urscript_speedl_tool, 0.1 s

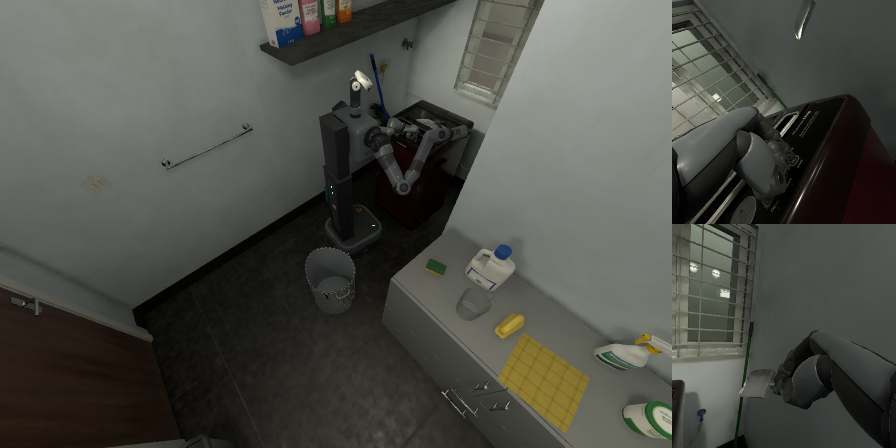R 694 967 1373, 52 68 51, 84 -51 -18, 0, tips 17 37 123, 23 45 120, 6 57 124, -14 42 56. L 501 1178 1647, 43 90 0, -90 43 1, 0, tips 23 -43 81, 23 -47 124, 6 -43 75, -13 -40 67. Base. Camera 1301, -6 79 60, 100 8 0

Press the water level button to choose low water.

speedl(in_tool([0.000, 0.000, 0.000, 0.00, 0.00, 0.00]), a=5) # right
rq_move(255) # right
set_thumb([0.000, 0.000, 0.000]) # right
set_index([0.000, 0.000, 0.000]) # right
set_middle([0.000, 0.000, 0.000]) # right
set_ring([0.000, 0.000, 0.000]) # right
speedl(in_tool([0.001, -0.042, -0.089, 0.00, 0.00, 0.00]), a=5) # left
rq_move(255) # left
set_thumb([0.000, 0.000, 0.000]) # left
set_index([0.000, 0.000, 0.000]) # left
set_middle([0.000, 0.000, 0.000]) # left
set_ring([0.000, 0.000, 0.000]) # left
set_base([0.000, 0.000, 0.00])
